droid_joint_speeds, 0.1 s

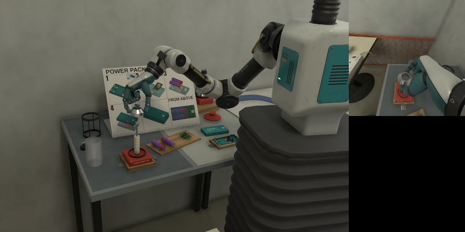R joints 12 35 124 50 -82 39, 476 -241 217, 2 51 -86, 100 -6 0, 28, tips 15 17 124, 15 75 125, 7 45 63, -10 42 56, -22 42 51. Torso joints 381. Base. Camera 552 778 658, -18 -89 -41, -98 18 4

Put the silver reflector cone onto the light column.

[-0.13, -0.20, -0.17, -0.19, 0.12, -0.20, 0.87, 0.000, 0.000, 0.000, 0.000, 0.000, 0.000, 0.000, 0.000, 0.000, 0.000, 0.000, 0.000, 0.000, 0.000, 0.000, 0.000, 0.000, 0.000, 0.00]
